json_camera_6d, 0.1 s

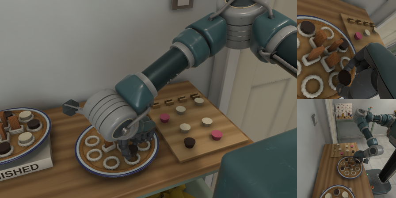R -42 124 638, 1 81 59, 36 -55 75, 15, tips 15 26 124, 15 65 125, 6 45 63, -10 42 56, -22 42 51. Base. Camera 528, 0 -83 -56
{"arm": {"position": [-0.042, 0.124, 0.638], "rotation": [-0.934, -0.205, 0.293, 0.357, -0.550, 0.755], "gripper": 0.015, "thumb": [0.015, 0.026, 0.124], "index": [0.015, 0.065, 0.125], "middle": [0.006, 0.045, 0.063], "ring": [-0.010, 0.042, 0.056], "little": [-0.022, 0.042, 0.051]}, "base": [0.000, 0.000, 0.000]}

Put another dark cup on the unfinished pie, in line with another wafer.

{"arm": {"position": [-0.042, 0.125, 0.639], "rotation": [-0.934, -0.206, 0.292, 0.357, -0.550, 0.755], "gripper": 0.001, "thumb": [0.016, 0.036, 0.121], "index": [0.016, 0.056, 0.123], "middle": [0.006, 0.045, 0.063], "ring": [-0.010, 0.042, 0.056], "little": [-0.022, 0.042, 0.050]}, "base": [0.000, 0.000, 0.000]}
